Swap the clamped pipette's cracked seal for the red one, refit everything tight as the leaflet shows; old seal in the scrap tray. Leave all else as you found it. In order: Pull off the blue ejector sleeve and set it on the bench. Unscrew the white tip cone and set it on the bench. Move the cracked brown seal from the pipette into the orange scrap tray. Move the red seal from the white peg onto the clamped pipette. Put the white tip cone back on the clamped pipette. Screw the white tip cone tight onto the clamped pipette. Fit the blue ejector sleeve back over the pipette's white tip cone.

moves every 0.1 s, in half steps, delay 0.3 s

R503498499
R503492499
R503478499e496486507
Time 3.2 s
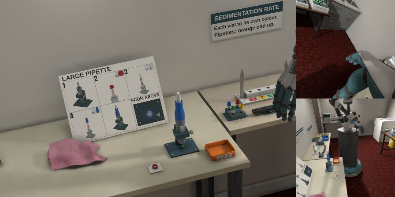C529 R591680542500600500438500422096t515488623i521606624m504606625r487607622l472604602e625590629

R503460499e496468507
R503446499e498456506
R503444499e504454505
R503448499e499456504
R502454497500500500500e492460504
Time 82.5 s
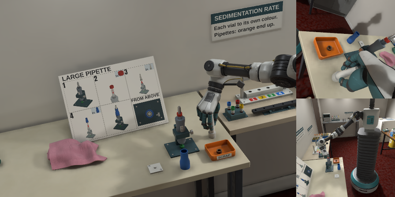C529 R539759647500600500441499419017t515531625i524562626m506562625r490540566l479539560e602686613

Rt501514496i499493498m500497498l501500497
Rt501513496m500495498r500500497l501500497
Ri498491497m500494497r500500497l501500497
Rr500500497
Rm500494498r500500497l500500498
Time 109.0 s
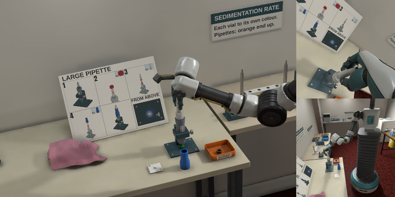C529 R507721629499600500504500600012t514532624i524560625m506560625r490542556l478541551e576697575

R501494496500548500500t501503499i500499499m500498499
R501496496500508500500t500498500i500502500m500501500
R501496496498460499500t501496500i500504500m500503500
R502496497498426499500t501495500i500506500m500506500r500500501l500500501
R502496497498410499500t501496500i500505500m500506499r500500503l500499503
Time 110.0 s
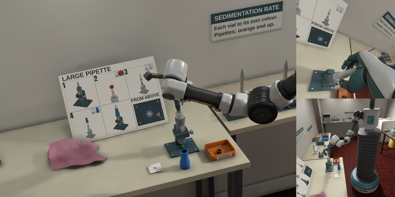C529 R507721628501600500489500599026t514527624i524567625m506568625r490541561l479539555e581700577

R502496497499398502500
R501496498500398500500r500500502l501500502
R501496498498400499500
R501496498497400501500
R503496499497402501500r500499501
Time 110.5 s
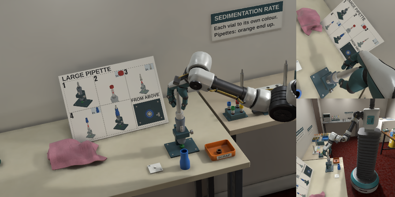C529 R507721628501600501413500550026t515527624i524567625m506568625r490541565l478539558e599702594

R502494501497404501500
R500494500497406501500
R500494500499404502500t500502500m501498500
R501494498499410502500t500504500i500497500m501495500
R499496497500416500500m500495500
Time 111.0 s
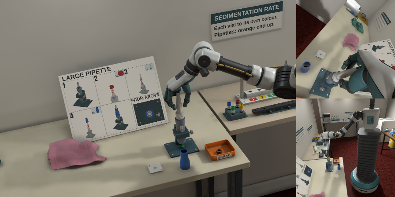C529 R508721629501600501404501471026t515527624i524567625m506568625r490540566l479539559e599691608

R499496497500428500500t500504500i500497500m500495500
R502494494500456500500t500503500i500497500m500495500
Rt500498500i500497500m500495500
Rt500499500i500496501m500495500
Rm500501500
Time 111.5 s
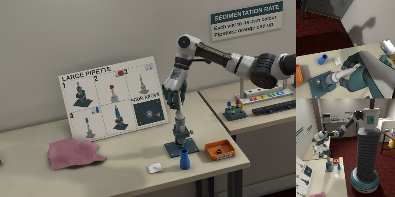C529 R507721629500600500451500413017t515530625i524563625m507561625r490540566l479539559e580678605

Ri500495500m500501499
Rt501506499i499497499m500496499r500500499
R503498499500520500500t501513497i499494498m499492498r500500497l500501498
R504498501500552500500t501514496i498493497m499491497l501500497
R504496501500572500500t501516495i498492497m499492496r500500497l501500497
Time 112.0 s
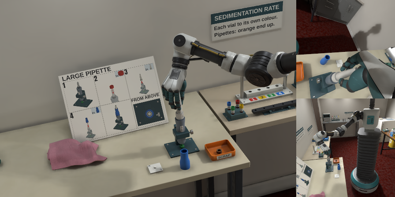C529 R507721628500600500451500413017t515528625i524560626m507560625r490540566l479539559e580678604

R504496498500584500500t502517494i498490496m500491495r500500497l501500498
R504496498500590500500t502519494i498489496m500489495r500500497l500500498
R504496498502594501500t502520494m500488495r500500497l500500498
R503496495502598501500r500500497l500500498
R503496495500600500500t503519493m499487494l500501498
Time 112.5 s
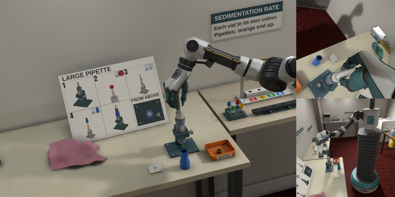C529 R507721629501600500413501451013t514531624i524559625m506559626r490540562l479539556e598690608

R503496495500602500500r500501498l500501498
R502496494500608500500
R502496494500612500500
R501496496501614498500r499501499l500501499
R501496496501614498500
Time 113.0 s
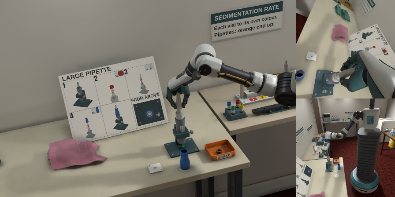C529 R507721629500600500412500548013t514531624i524559625m507559626r491540558l479540552e600702595

R502496494501616498500
R499496494501614498500r500501499
R499494494500614500500
R499494494500606500500
R499494494500598500500m499487493r500502499l500501500
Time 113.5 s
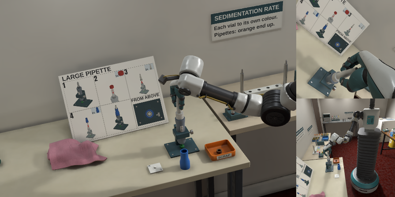C529 R507721629500600500487500599013t514531624i524559625m507559626r490541557l478541551e579699576

R499494494501576498500t502511497i499495498m499493497r500501500
R499494494500540500500t500501500i500499500m500499500r500499500l500499500
R499496494500498500500t500498500i500502500m500502500l500499500
R501496496499454502500t500496500i500504500m500503500
R501496496499424502500t501494500i500507499m500508499r500499502l501500501
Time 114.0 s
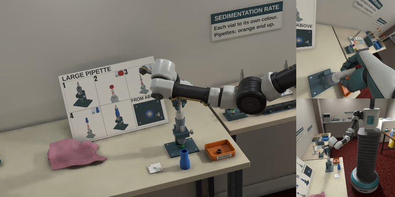C529 R507721629500600500565500576014t513531624i524560626m506560626r490542556l478542551e563682574

R501496498500408500500t501497500i500506499m500508499l501499503
R501496498500402500500i500504500m500506499r500499506
R504498498500396500500i500501501m500501500r500499504l500499505
R504496498502394501500t501501500m500499500l500499504
R504496498501394503500i500499500m500498500r500500502l500499504
